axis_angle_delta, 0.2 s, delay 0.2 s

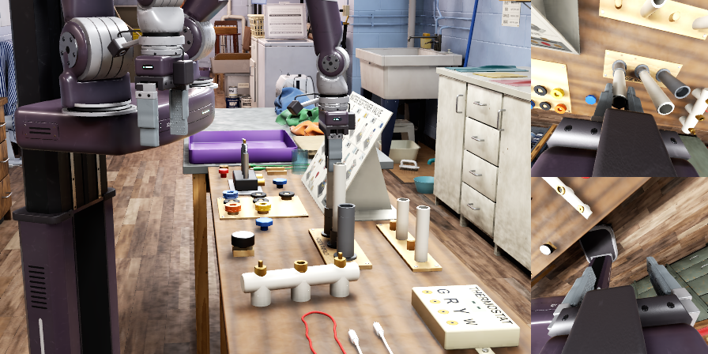R 233 -283 321, 0 0 -100, 0 -100 0, 94. L 385 227 172, 2 1 -100, 41 -91 0, 26. Base. Camera 759 -1335 527, -31 92 -23, 95 32 0

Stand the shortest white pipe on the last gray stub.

right position: 0.1 0.0 0.0; rotation: -0.46 0.89 0.00 0.1
left position: 0.0 0.0 0.0; rotation: -0.87 0.49 0.02 0.7; gripper: 4.8
base: 0.0 0.0 0.0
